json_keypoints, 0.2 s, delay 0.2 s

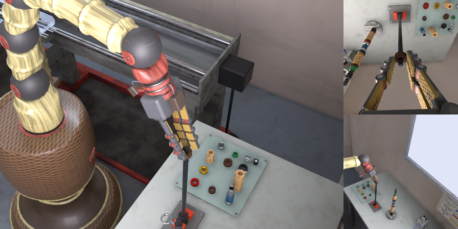R 620 -317 373, 37 -14 -92, 35 94 0, 28. Camera 707 -914 1166, -13 65 -75, 98 20 0
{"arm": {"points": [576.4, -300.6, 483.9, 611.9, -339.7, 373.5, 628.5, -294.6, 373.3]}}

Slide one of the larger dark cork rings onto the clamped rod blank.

{"arm": {"points": [576.5, -300.0, 424.1, 613.0, -336.6, 313.8, 627.6, -296.9, 313.6]}}
